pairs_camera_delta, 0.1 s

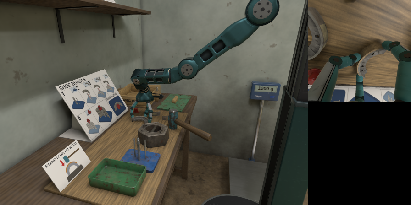R -57 81 1126, -5 97 22, -49 17 -85, 71, tips 0 -6 151, 55 31 154, -54 31 154. Base. Camera 501, -2 -94 -35

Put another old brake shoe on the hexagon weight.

position x=+0 y=-13 z=-5 rotation rx=+0.4 ry=+0.1 rz=-0.2 grip=-15 thumb thumb_x=+0 thumb_y=+14 thumb_z=-9 index index_x=-19 index_y=-12 index_z=+0 middle middle_x=+19 middle_y=-12 middle_z=+0
